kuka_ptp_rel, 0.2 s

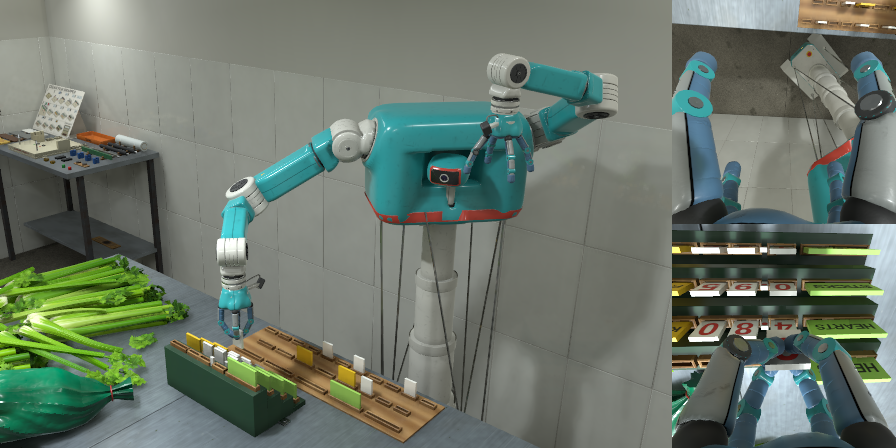R joints -9 60 5 91 61 -82 -1, 306 -596 183, 6 1 -100, 100 -5 6, 5, tips 0 -8 121, 9 0 123, 0 10 123, -10 0 122. L joints 114 27 -69 73 -67 103 -15, 419 -2 621, 0 0 -100, 0 -100 0, 126, tips 0 73 123, 73 0 123, 0 -73 123, -73 0 123. Torso joints 658. Base. Camera 1857 -574 1063, -92 13 -36, 14 99 1

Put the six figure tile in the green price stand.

R: PTP_REL {A1 6.71, A2 0.80, A3 -1.82, A4 -9.23, A5 1.01, A6 -0.41, A7 -5.16}
R: GRIP(0.0)
